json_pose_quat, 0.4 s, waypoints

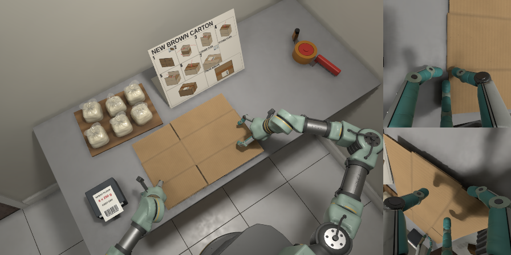R 501 -365 66, 41 22 -88, -90 25 -36, 84, tips 0 -48 147, 47 25 147, -42 24 147. L 562 72 22, 37 -25 -89, 33 -87 37, 23, tips 0 19 146, 16 -9 146, -16 -12 147. Base. Camera 273 124 1252, 31 -26 -92, -65 -76 0
{"right": {"position": [0.501, -0.365, 0.066], "rotation": [0.238, -0.610, 0.754, -0.045], "gripper": 0.084, "thumb": [0.000, -0.048, 0.147], "index": [0.047, 0.025, 0.147], "middle": [-0.042, 0.024, 0.147]}, "left": {"position": [0.562, 0.072, 0.022], "rotation": [0.163, 0.952, 0.201, 0.162], "gripper": 0.023, "thumb": [0.000, 0.019, 0.146], "index": [0.016, -0.009, 0.146], "middle": [-0.016, -0.012, 0.147]}, "base": [0.000, 0.000, 0.000]}

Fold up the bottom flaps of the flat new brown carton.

{"right": {"position": [0.504, -0.345, 0.100], "rotation": [0.240, -0.609, 0.755, -0.043], "gripper": 0.070, "index": [0.034, 0.024, 0.146], "middle": [-0.041, 0.024, 0.147]}, "left": {"position": [0.562, 0.072, 0.021], "rotation": [0.164, 0.952, 0.201, 0.161], "gripper": 0.024, "thumb": [0.000, 0.020, 0.146], "index": [0.017, -0.010, 0.146], "middle": [-0.020, -0.006, 0.147]}}
